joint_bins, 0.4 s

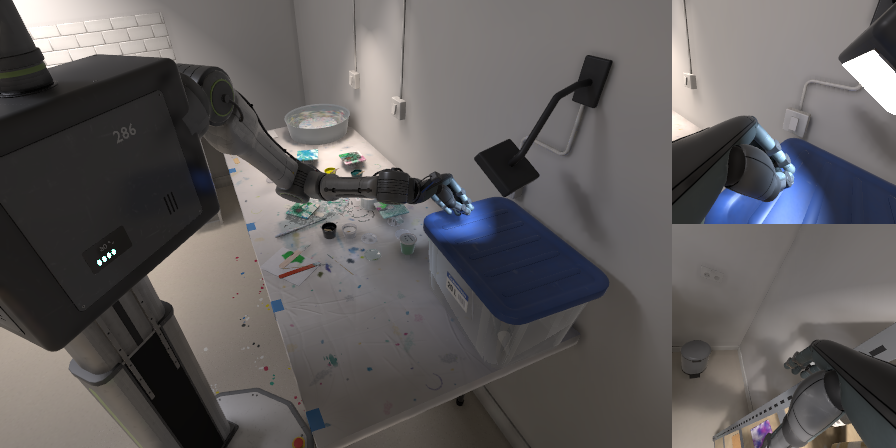R joints 43 94 134 -87 93 -124, 449 -408 684, 0 0 -100, 100 0 0, 114, tips 18 -13 147, 25 124 148, 5 125 149, -15 125 145, -33 123 122. L joints -1 37 115 -17 -80 116, 570 601 305, 72 14 -68, 4 -99 -15, 0, tips 17 -51 147, 25 -62 150, 5 -59 148, -15 -61 145, -33 -64 130. Torso joints 924. Camera 624 -282 903, -36 71 -60, 91 41 -7

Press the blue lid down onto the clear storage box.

128 128 128 128 128 128 255 128 128 128 128 128 128 128 128 128 128 128 128 128 128 128 147 90 101 54 138 90 0 128 130 128 128 127 128 128 128 128 128 128 128 128 128 128 128
